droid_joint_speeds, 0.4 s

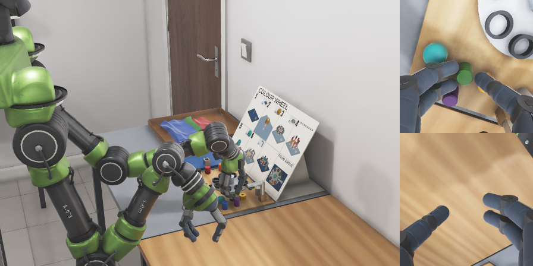R joints 12 8 142 -17 -108 -162, 446 -325 142, 9 1 -100, -77 64 -7, 40, tips 0 -29 145, 12 27 146, -12 28 147. L joints -23 35 78 -26 -82 -140, 681 17 38, 0 0 -100, 94 35 0, 19, tips 0 19 146, 12 -17 147, -12 -18 147. Torso joints 507. Base. Camera 15 -1468 972, 32 86 -40, 93 -36 -2

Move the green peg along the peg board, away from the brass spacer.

[0.00, 0.00, 0.00, 0.00, 0.00, 0.00, 0.69, 0.000, 0.000, 0.000, 0.000, 0.000, 0.000, 0.000, 0.000, 0.000, 0.00, 0.00, 0.00, 0.00, 0.00, 0.00, 1.00, 0.000, -0.008, 0.000, 0.000, 0.008, 0.000, 0.000, 0.010, 0.000, 0.000, 0.000, 0.000, 0.000]
